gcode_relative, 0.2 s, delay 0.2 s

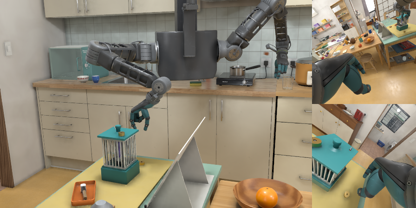R 410 -285 196, 0 0 -100, -44 -90 1, 22, tips 15 22 124, 15 73 125, 7 44 74, -10 40 66. L -18 546 332, -3 -17 -98, -99 17 0, 23, tips 15 -20 124, 15 -73 125, 7 -43 74, -10 -40 66. Base. Camera 1837 -310 644, -97 7 -23, 8 100 -3

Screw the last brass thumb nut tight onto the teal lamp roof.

T1 G91 G1 X0.3 Y0.3 Z-47.8 A-0.2 B0.2 C0.3 S21.7
T2 G91 G1 X0.0 Y0.0 Z0.0 A0.0 B0.0 C0.0 S23.4
